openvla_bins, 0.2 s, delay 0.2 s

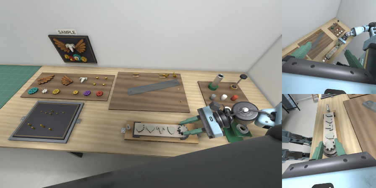R 188 146 483, -83 37 41, -4 -78 63, 36. L -117 -157 133, 66 8 75, 53 66 -54, 110. Base. Head -11 51. Camera 533, 0 -63 -78

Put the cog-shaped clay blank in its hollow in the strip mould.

126 131 130 128 128 128 76 128 128 128 128 128 128 255 128 128 128 128 128
